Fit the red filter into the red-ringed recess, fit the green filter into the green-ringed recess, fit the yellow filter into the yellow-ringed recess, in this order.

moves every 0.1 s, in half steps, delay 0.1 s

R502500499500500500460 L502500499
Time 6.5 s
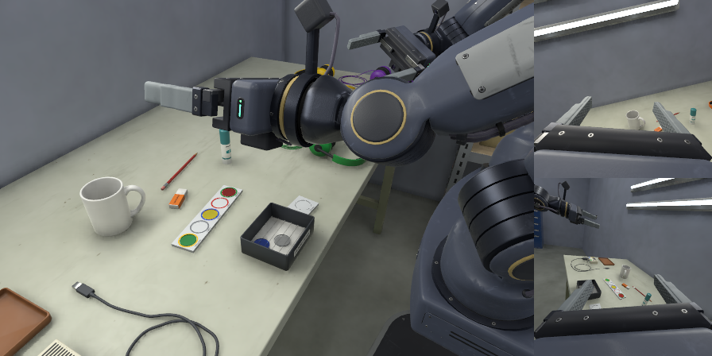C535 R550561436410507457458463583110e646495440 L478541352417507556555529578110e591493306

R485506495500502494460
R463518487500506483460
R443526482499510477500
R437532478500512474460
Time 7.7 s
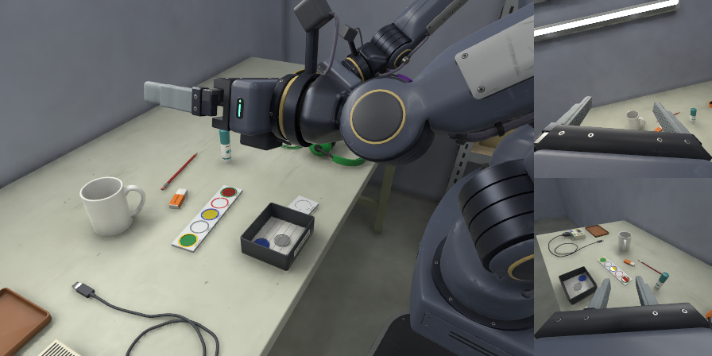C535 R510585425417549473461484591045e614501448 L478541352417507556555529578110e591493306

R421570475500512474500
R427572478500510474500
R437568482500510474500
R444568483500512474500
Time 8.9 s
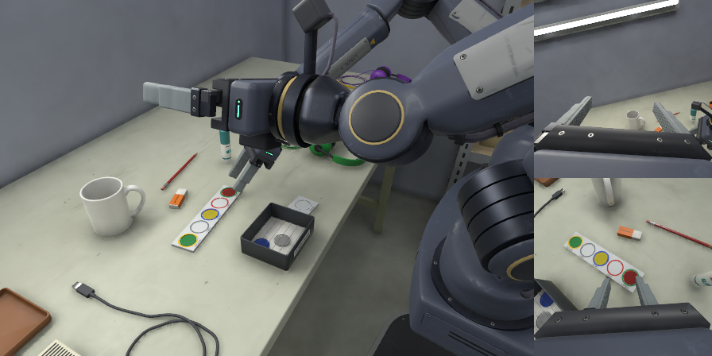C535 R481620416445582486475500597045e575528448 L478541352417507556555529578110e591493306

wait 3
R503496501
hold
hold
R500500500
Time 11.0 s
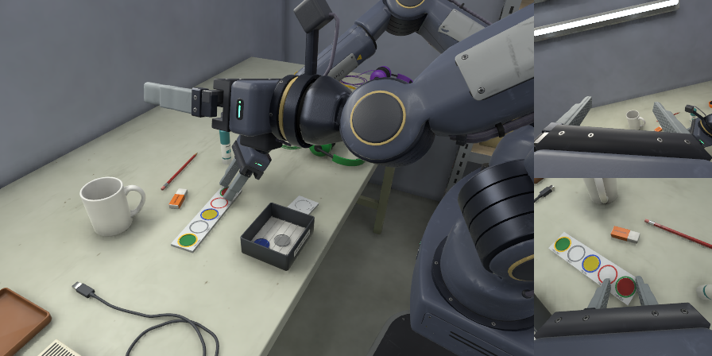C535 R475627418444581485475500597045e570537449 L478541352417507556555529578110e591493306

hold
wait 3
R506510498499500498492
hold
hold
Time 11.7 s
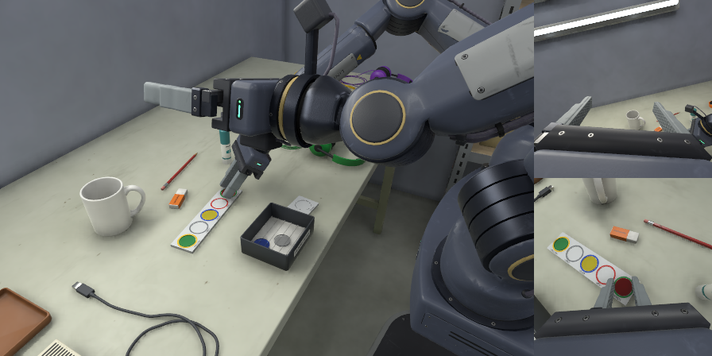C535 R475627418444581486475500597031e570537449 L478541352417507556555529578110e591493306

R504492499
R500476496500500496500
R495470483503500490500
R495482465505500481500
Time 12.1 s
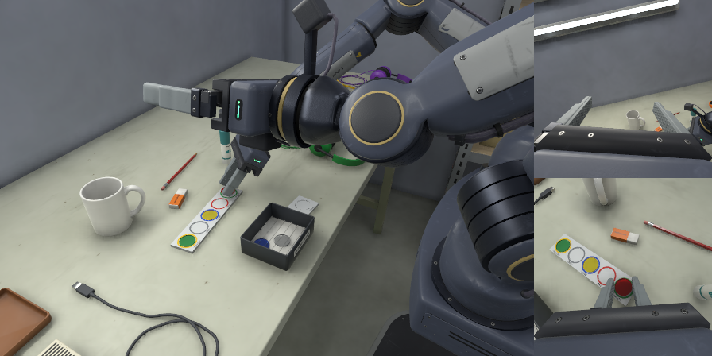C535 R475624417447584486475500597031e570536448 L478541352417507556555529578110e591493306

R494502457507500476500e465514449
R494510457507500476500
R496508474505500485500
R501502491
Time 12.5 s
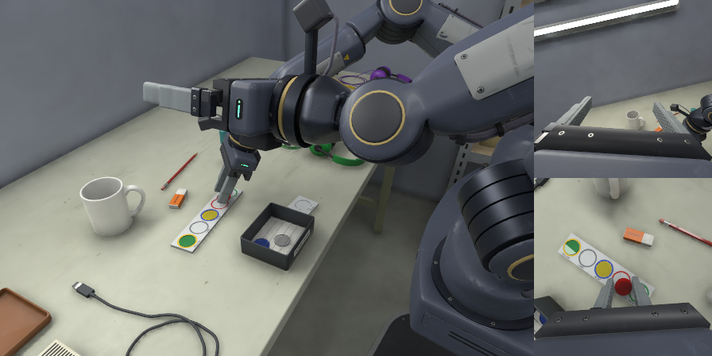C535 R473625409461591490475500597031e564539439 L478541352417507556555529578110e591493306

hold
hold
R497504499
R495508498
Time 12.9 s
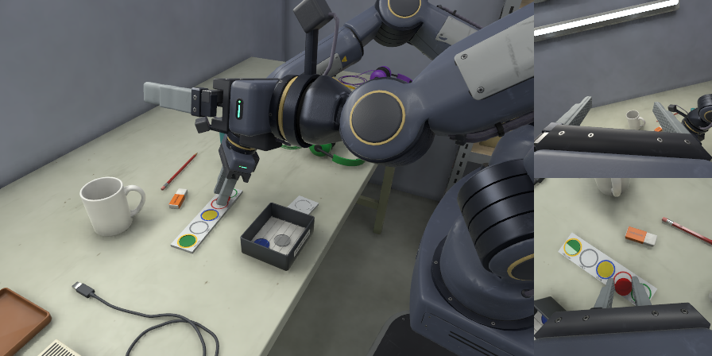C535 R473625409461591490475500597031e563540439 L478541352417507556555529578110e591493306

R495508498
R496504500
R496504500
R495502498
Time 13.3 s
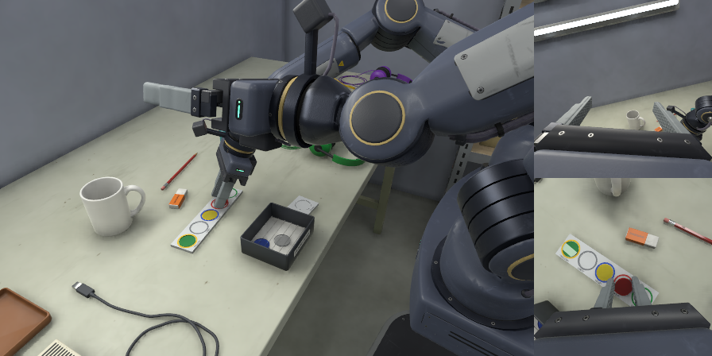C535 R471627409461591490475500597031e562542438 L478541352417507556555529578110e591493306

hold
R500500500500500500510
R500500500500500500506
hold
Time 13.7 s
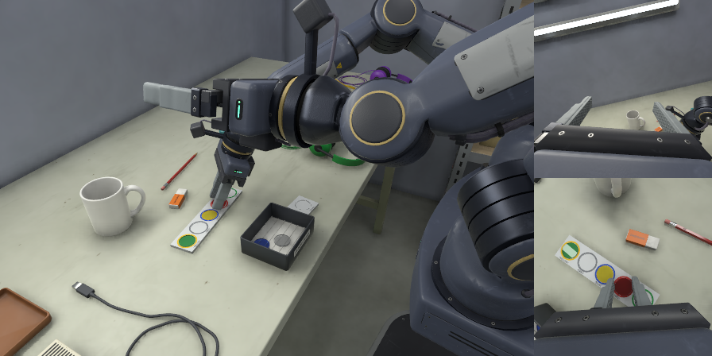C535 R471627409461591490475500597031e562543438 L478541352417507556555529578110e591493306

hold
hold
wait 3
R503490501
R502482499501500502508
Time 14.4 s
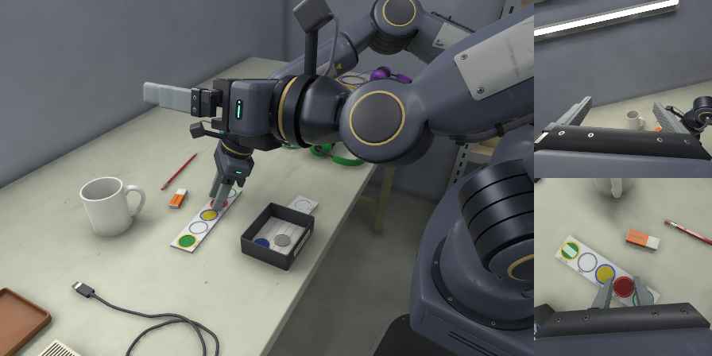C535 R471627408461591490475500597037e562542438 L478541352417507556555529578110e591493306

R497474486498500505500
R489474468497500510500
R479478442496500512500
R470484419497500514500
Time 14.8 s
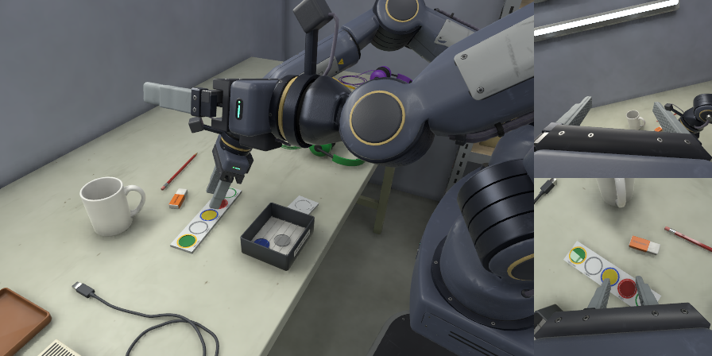C535 R468622402455589489475500597045e562540435 L478541352417507556555529578110e591493306

R466494408497500514500
R466502408497500514500
R474510429496500512500
R482512449496500512500
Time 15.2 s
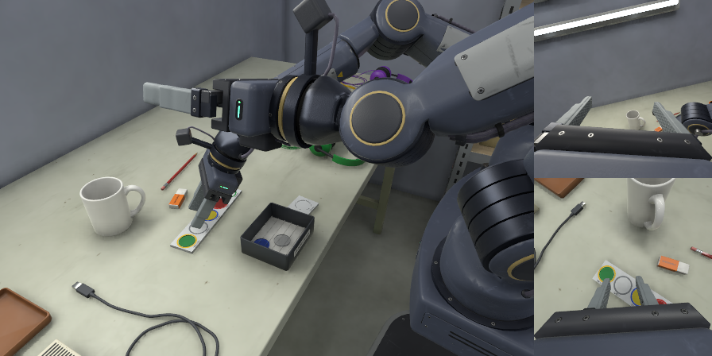C535 R461622385448585487475500597045e557544423 L478541352417507556555529578110e591493306

R493508477
R502502493500500504500
hold
hold
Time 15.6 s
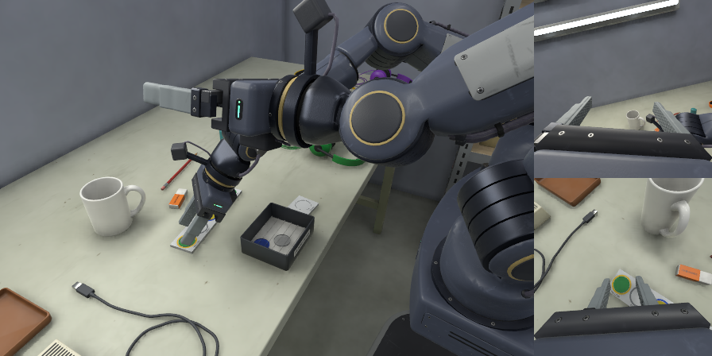C535 R459624381444582486475500597045e557544421 L478541352417507556555529578110e591493306

R495504498498500501500
R490514497
R493520498
R500518500
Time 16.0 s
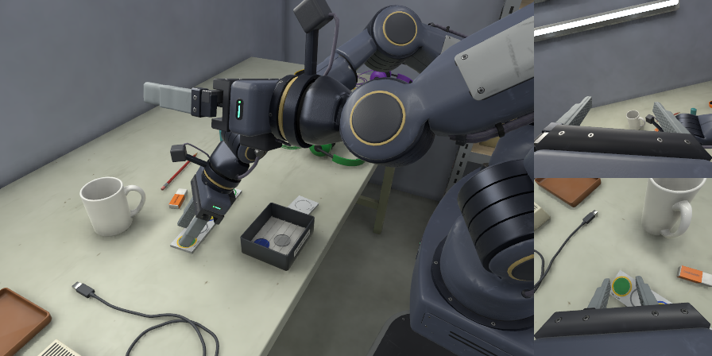C535 R458626381444582486475500597045e555547420 L478541352417507556555529578110e591493306

hold
R504508500
hold
R504508500499500498479
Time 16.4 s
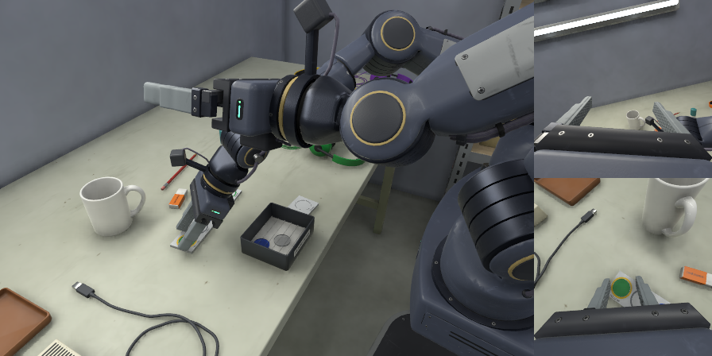C535 R458627381444581486475500597045e555547420 L478541352417507556555529578110e590493306

hold
hold
hold
hold
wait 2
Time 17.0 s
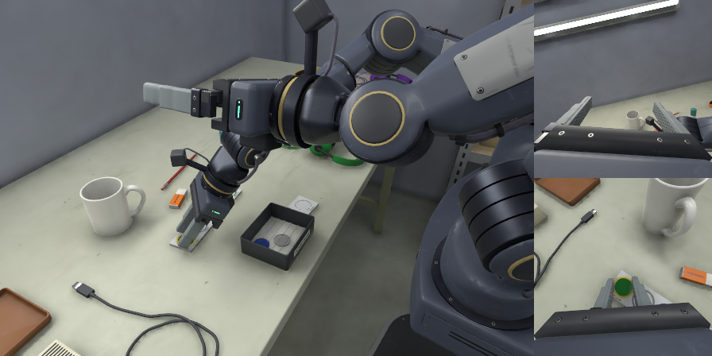C535 R457627381443581486475500597031e555547420 L478541352417507556555529578110e590493306

hold
R504508500499500498492
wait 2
R503488501
R501472502501500497500e503488497
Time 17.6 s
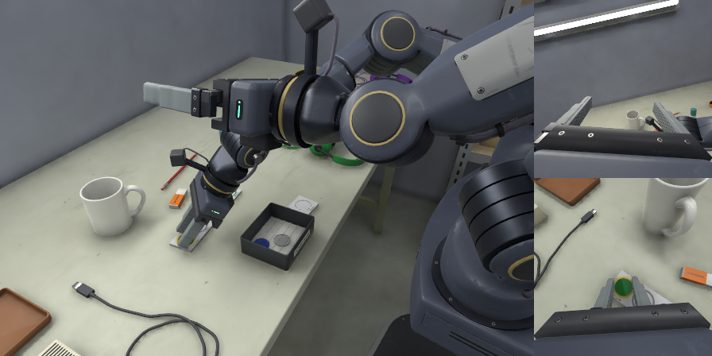C535 R458627381444581485475500597031e555547420 L478541352417507556555529578110e591493306

R504466511500500496500e505484502
R513474521502500493500
R510488520
R505494507
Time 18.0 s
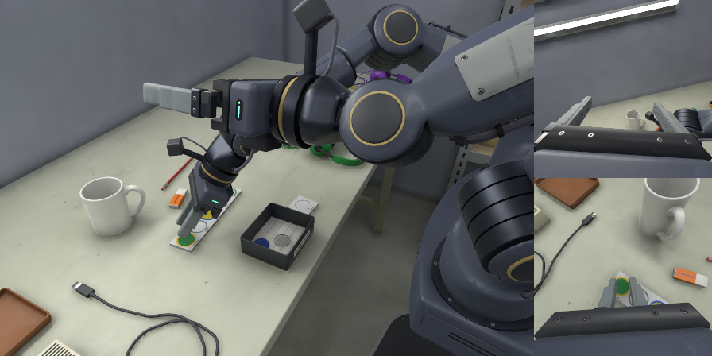C535 R459622384447584486475501597023e557545422 L478541352417507556555529578110e591493306

hold
hold
hold
R502504499499500503522
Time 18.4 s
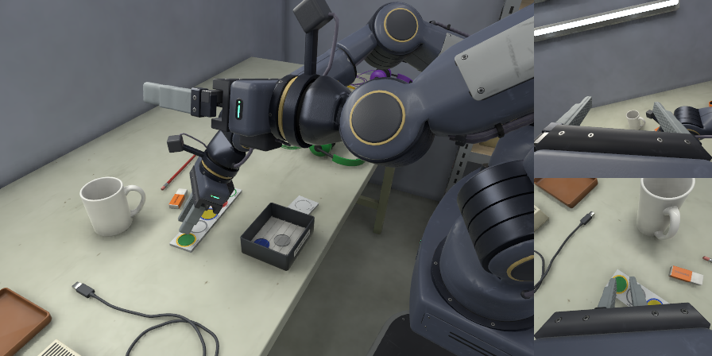C535 R459622383447584486475501597023e557545422 L478541352417507556555529578110e591493306

R503508497
R503508492500500504500
R502504488
hold
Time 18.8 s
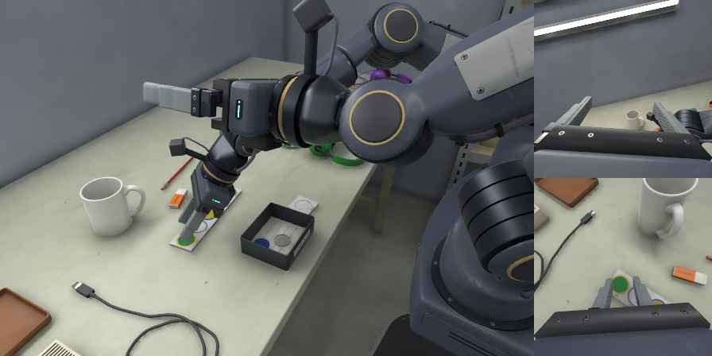C535 R459623382445582486475500597045e557545421 L478541352417507556555529578110e591493306

R504500499501500502500
R503498501
hold
hold
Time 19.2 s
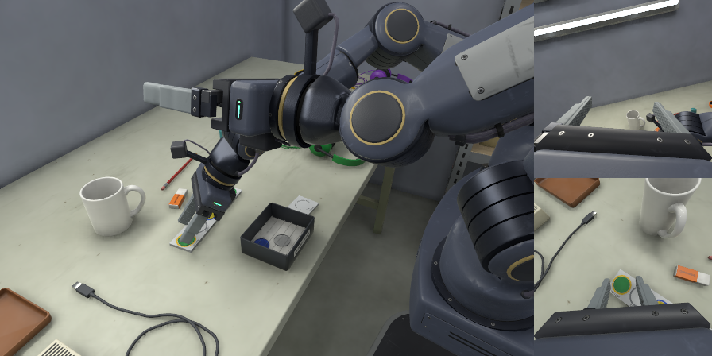C535 R459624382445582486475500597045e557544420 L478541352417507556555529578110e591493306

hold
R499508498
R494518496
R495522498
R499520498
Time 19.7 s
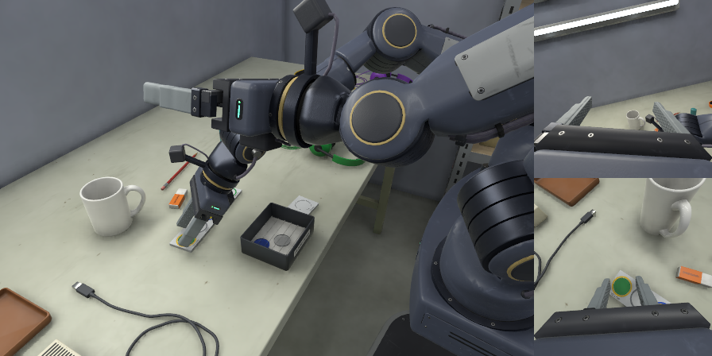C535 R458627381445582486475500597045e555547420 L478541352417507556555529578110e591493306

R503510501
R504510500499500498479
R504510500499500498500
hold
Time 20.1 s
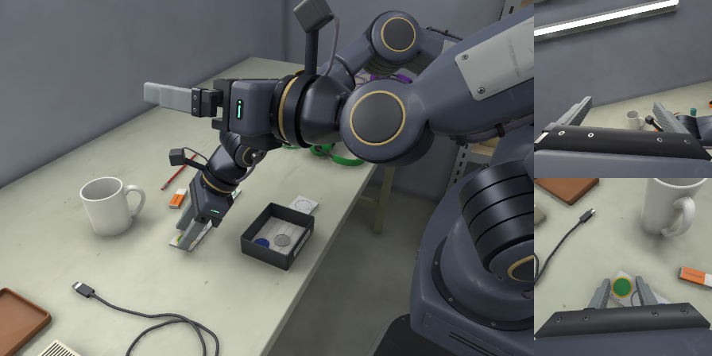C535 R457627381444582486476500597042e555548420 L478541352417507556555529578110e591493306

hold
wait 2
R505510502499500498492
hold
hold
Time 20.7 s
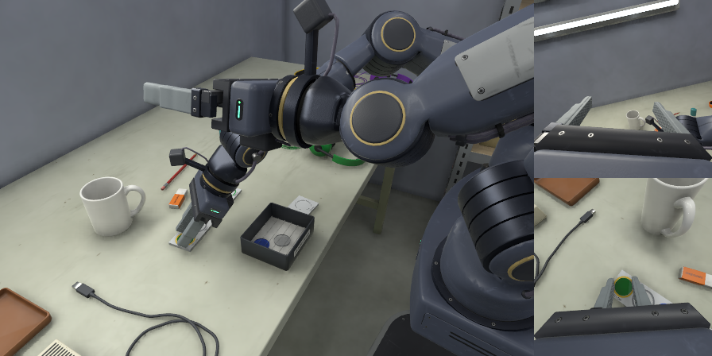C535 R457627381444581485475500597031e555548420 L478541352417507556555529578110e591493306

R504490499
R503474501
R506466510500500496500
R514474525502500493500
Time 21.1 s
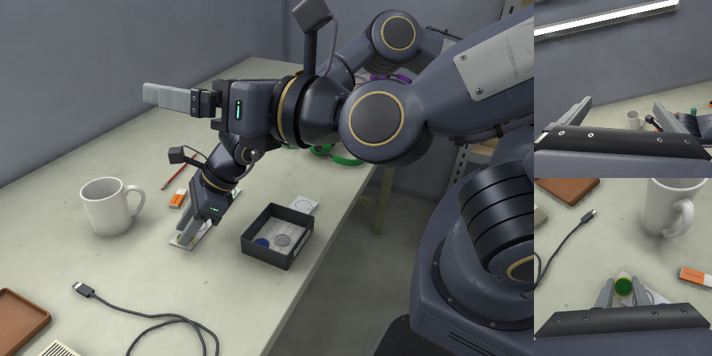C535 R457624381445582485475501597031e556546421 L478541352417507556555529578110e591493306

R523482542503500492500
R530486559503500492500
R538490575501500491500
R545496587501500491500
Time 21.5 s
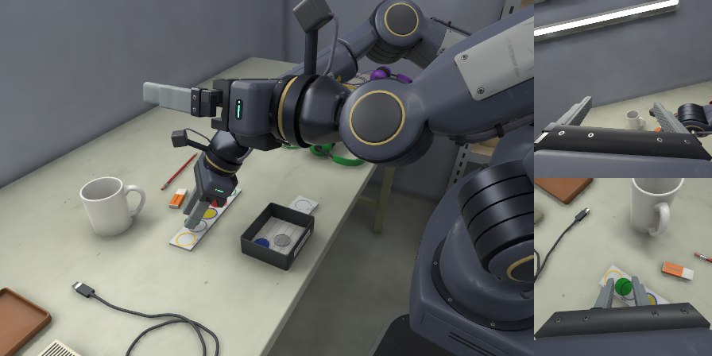C535 R462621391449585487475500597031e560541430 L478541352417507556555529578110e591493306

R548502595503500490500e532476565
R548506593503498492500e532480558
R542510580503500490500
R535512568503500490500
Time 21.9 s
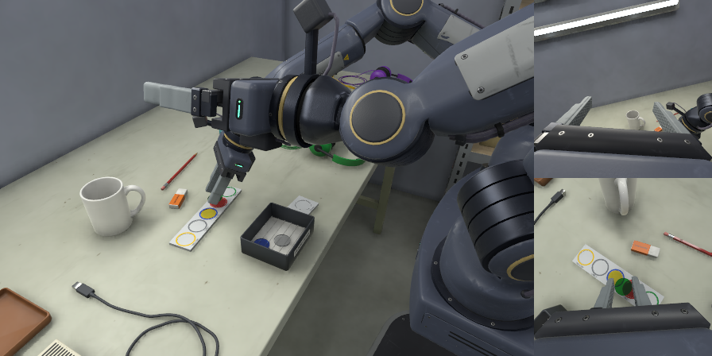C535 R472622410455588488475500597031e566537442 L478541352417507556555529578110e591494306

R525512546503500490500
R518512534502500493500
R511508517500500496500
hold
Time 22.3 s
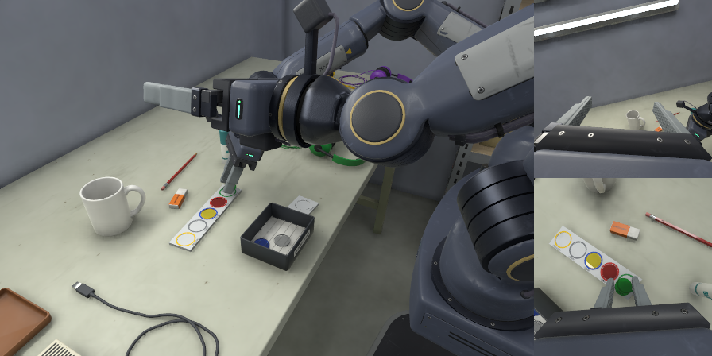C535 R476624419460591489475501597031e568538447 L478541352417507556555529578110e591494306

hold
hold
R497504499
R494510500
R493510498
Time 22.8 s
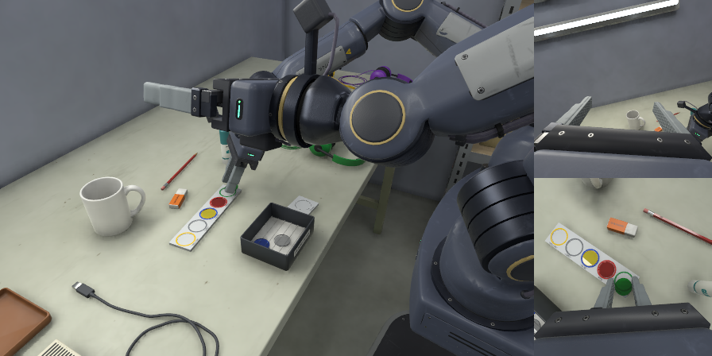C535 R476625419461591489475501597031e567540447 L478541352417507556555529578110e591494306

R495506498
R495502498
R496502500
R497502499
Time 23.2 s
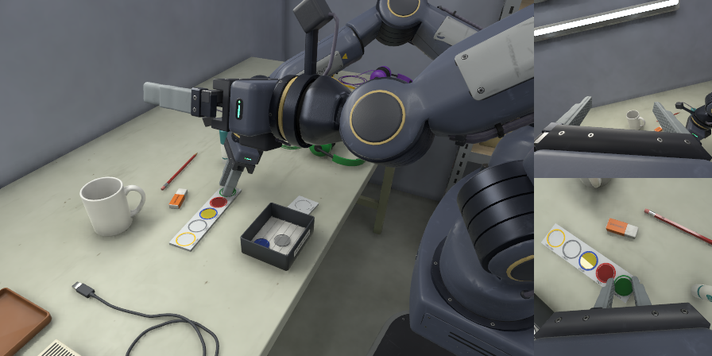C535 R475627419461591489475501597031e566541446 L478541352417507556555529578110e591494306

R499502498501500502510
R499500498501500502506
R502498499500500500500
hold
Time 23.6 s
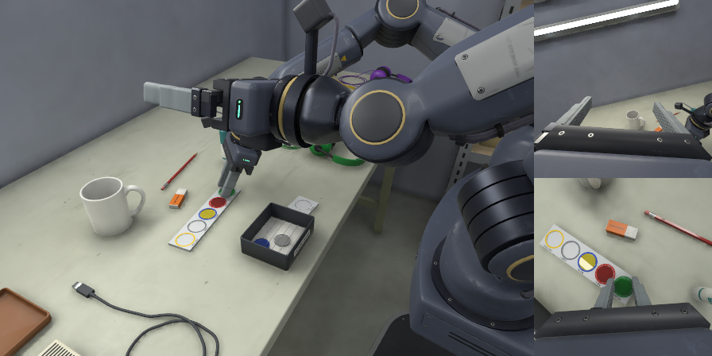C535 R474627419460591490475500597032e566542446 L478541352417507556555529578110e591494306

hold
hold
R503490501
R500480494501500502508
R488472464497500510500
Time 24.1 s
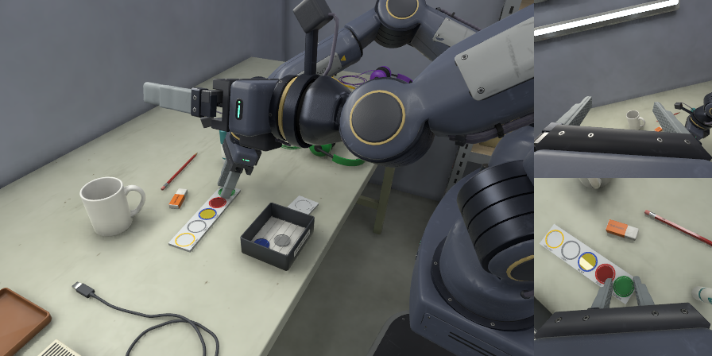C535 R474626419460591489475500597037e566541445 L478541352417507556555529578110e591494306

R478472427495500519500
R471488406493500526500
R472504412494500524500
R482508445497500514500
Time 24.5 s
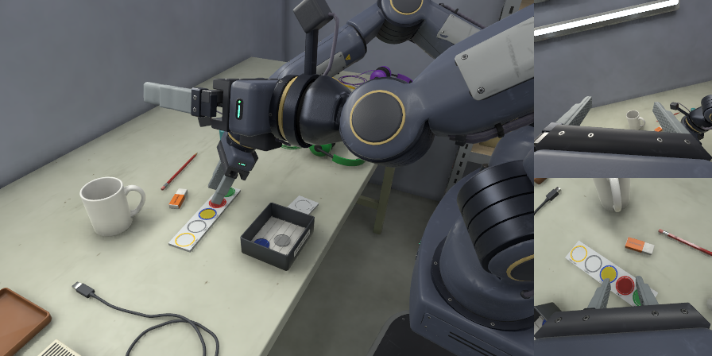C535 R469623404448585487475500597045e563538437 L478541352417507556555529578110e591494306

R494502481498500507500
hold
hold
R499506498
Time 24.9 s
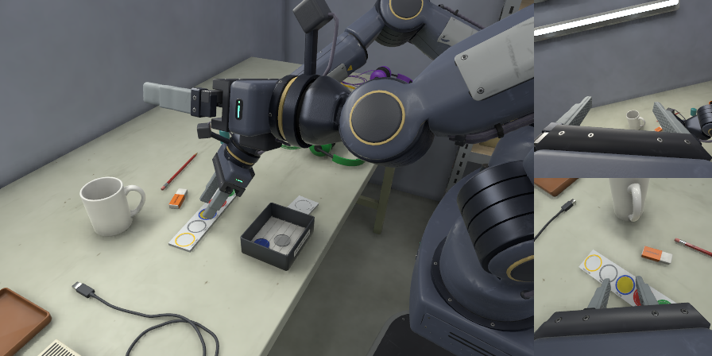C535 R467624400444582486475500597045e563538435 L478541352417507556555529578110e591494306

R495516498
R497520497
R500516500
R503510501
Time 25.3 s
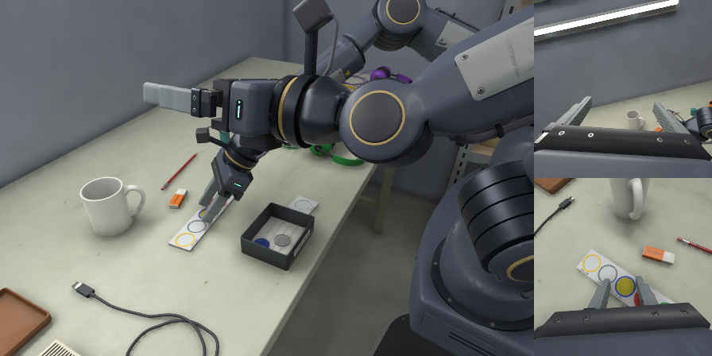C535 R466627399444582486475500597045e561540434 L478541352417507556555529578110e591493306

hold
hold
R503508501499500498479
hold
hold
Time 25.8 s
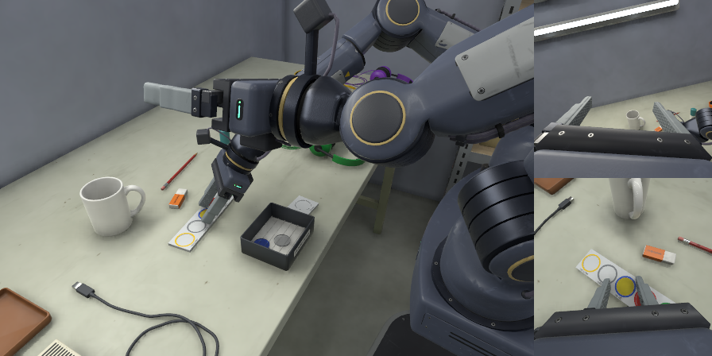C535 R466627399444581485475500597045e561541435 L478541352417507556555529578110e591493306

hold
hold
hold
hold
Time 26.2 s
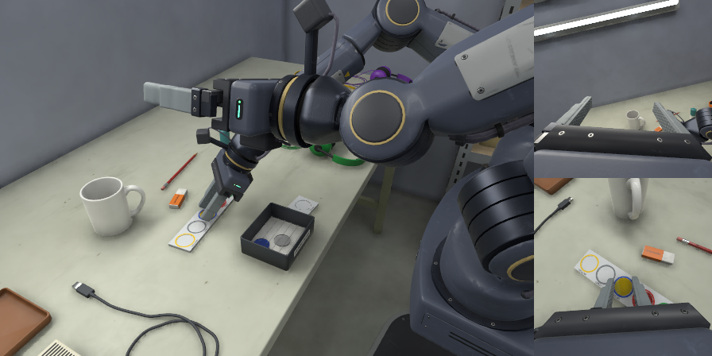C535 R466627400444581486475500597031e562541435 L478541352417507556555529578110e591493306

R504508499499500498492
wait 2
R504490499e500492496
R500474494500500496500
R488466464503500490500
R477476432505500481500
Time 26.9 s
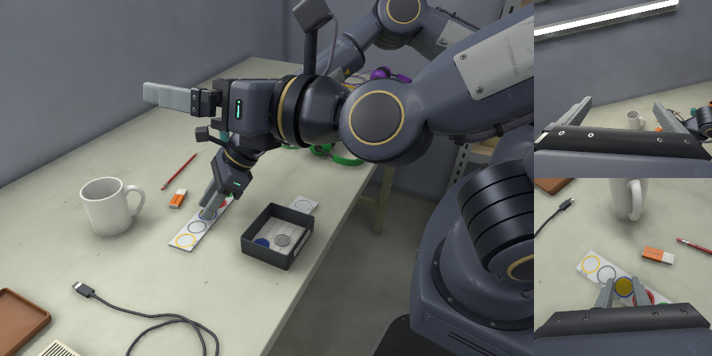C535 R465624398446583486475500597031e561540432 L478541352417507556555529578110e591493306

R472498412507500476500
R474516413507500476500
R487518445505500485500
hold
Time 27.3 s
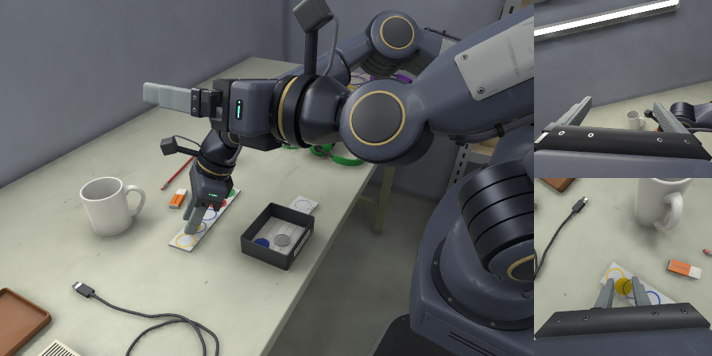C535 R460625381461591489475500597031e553553414 L478541352417507556555529578110e591493306

hold
R501496504
hold
R498502501
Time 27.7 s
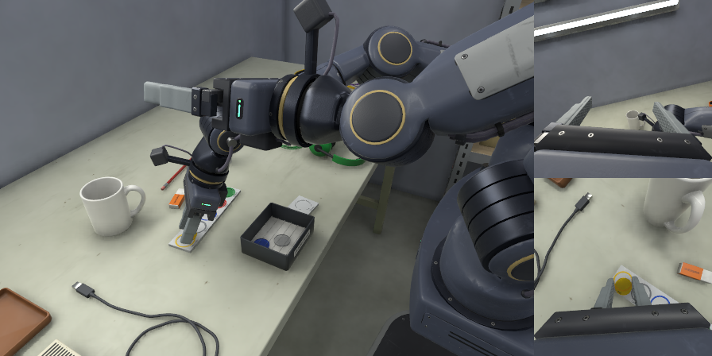C535 R459625381461591490475500597031e553553414 L478541352417507556555529578110e591493306

R496506500
R496508500
R497506499
R497502499
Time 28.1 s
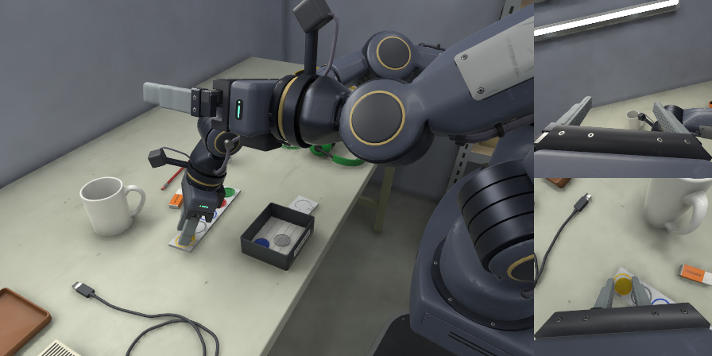C535 R458626381461591490475500597031e553555413 L478541352417507556555529578110e591493306

R495500498
R496500500
R499502498500500500510
R500500500500500500506
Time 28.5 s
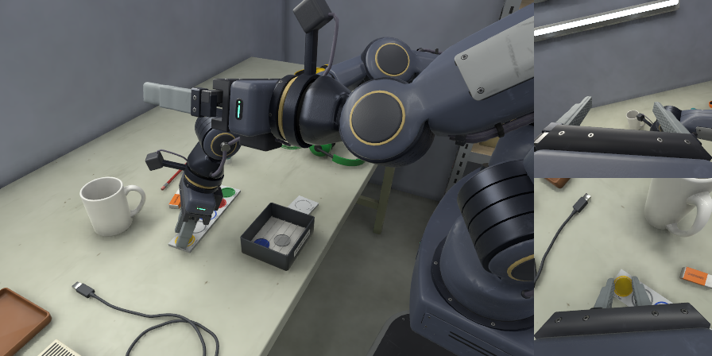C535 R457627380461592490475500597031e552557412 L478541352417507556555529578110e591493306

hold
hold
hold
hold
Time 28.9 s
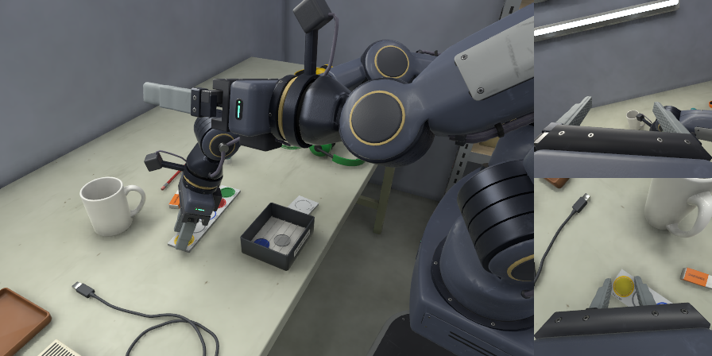C535 R457627380461592490475500597037e552558411 L478541352417507556555529578110e591493306

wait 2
R503490501
R504478500499500503540
R510444503496500512540
R519412505495500521540
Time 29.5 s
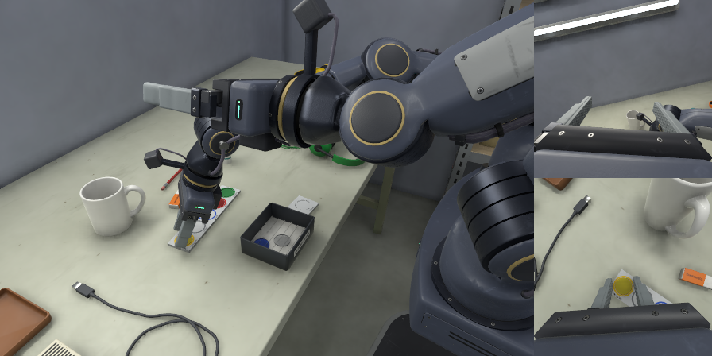C535 R457624380460591489475500597037e553552414 L478541352417507556555529578110e591493306

R534394510493500526540e549380558
R547406509493498524539e556388549
R536444509495500515500
hold
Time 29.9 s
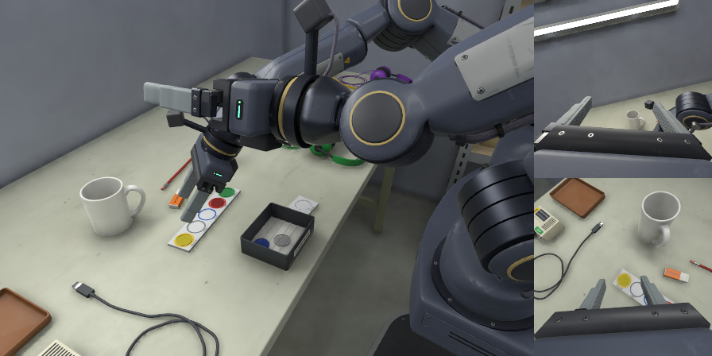C535 R464605382444582486475500597076e564531424 L478541352417507556555529578110e591493306

hold
hold
hold
hold
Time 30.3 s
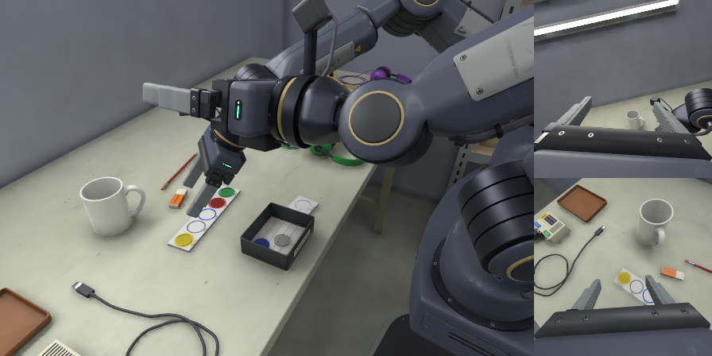C535 R464604382444581486475500597080e564531424 L478541352417507556555529578110e591493306

hold
hold
hold
hold
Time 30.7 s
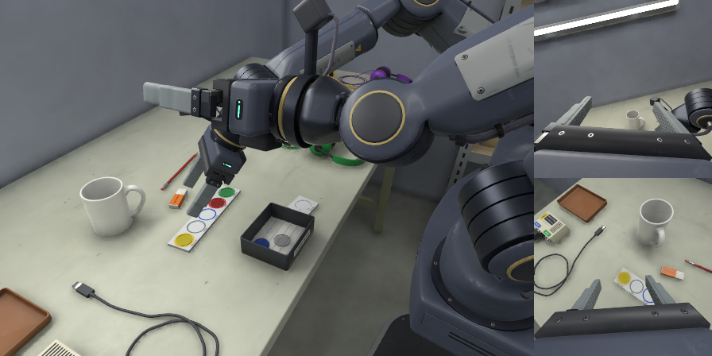C535 R464604382444582486475500597080e564531424 L478541352417507556555529578110e591493306

hold
hold
hold
hold
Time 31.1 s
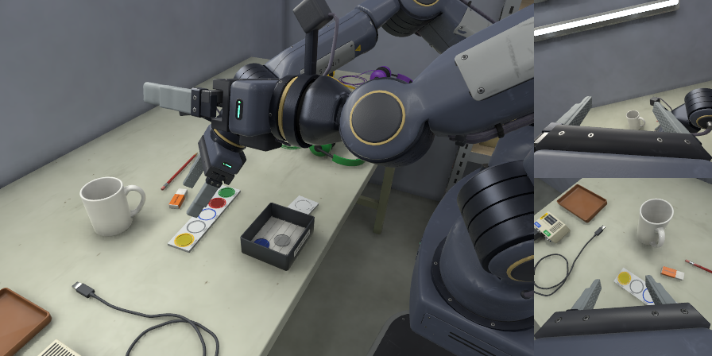C535 R464604382444582486475500597080e564531424 L478541352417507556555529578110e591493306

done
